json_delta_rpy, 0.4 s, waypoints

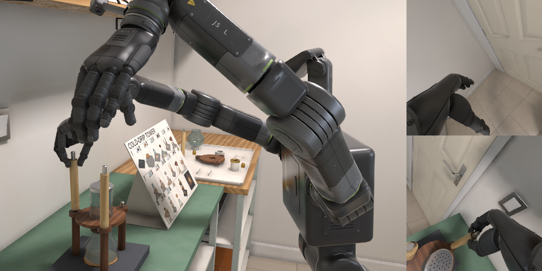R 672 72 280, 5 1 -100, 98 21 5, 11, tips 14 32 124, 24 59 126, 6 58 125, -10 43 56, -22 42 51. L 519 482 467, 0 0 -100, -47 -88 0, 96, tips 15 12 123, 21 -106 124, 4 -106 125, -13 -107 122, -28 -104 102. Base. Camera 412 1071 597, -5 -97 -23, -100 4 6

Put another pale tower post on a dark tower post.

{"right": {"position": {"x": -0.4, "y": 0.3, "z": -7.0}, "grip": 0.00, "thumb": {"thumb_x": 4.2, "thumb_y": 21.1, "thumb_z": -7.3}, "index": {"index_x": -3.1, "index_y": -14.7, "index_z": -5.8}, "middle": {"middle_x": -0.1, "middle_y": -6.3, "middle_z": -2.5}, "ring": {"ring_x": -0.2, "ring_y": 0.3, "ring_z": -0.3}, "little": {"little_x": 0.6, "little_y": -0.8, "little_z": 0.4}}, "left": {"position": {"x": -0.1, "y": 0.0, "z": 0.0}}}
